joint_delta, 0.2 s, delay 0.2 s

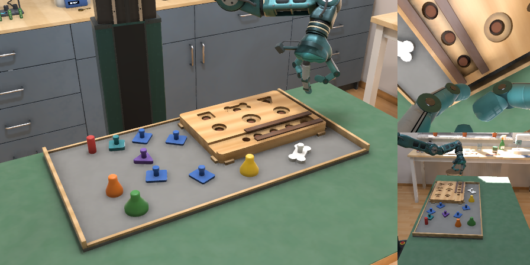R joints -53 59 37 -39 -106 -80, 468 400 143, 0 0 -100, -58 82 0, 10, tips 0 0 152, 17 10 113, -17 10 113. Torso joints 714. Base. Camera 1495 -284 699, -82 28 -50, 33 94 -2

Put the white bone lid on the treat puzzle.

R500499499500500501501t500500501i500500500m500500501 T455 B500500500
